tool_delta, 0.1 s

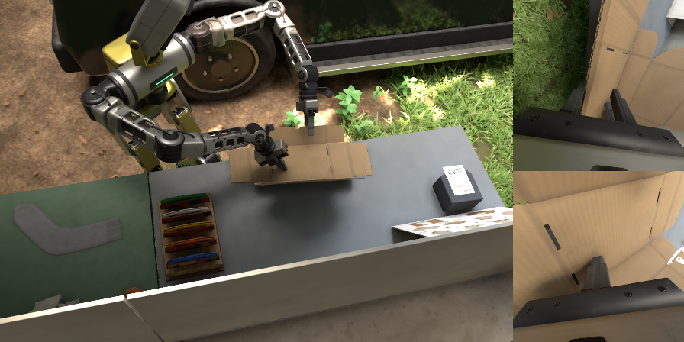R 168 1347 796, 55 83 -11, 84 -54 10, 0. L 264 1309 933, 8 70 -71, 8 -72 -69, 46. Base. Camera 2146, 4 87 50, 100 -5 0

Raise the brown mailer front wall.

R502495507501501499500 L500528505518500500499 B500500500
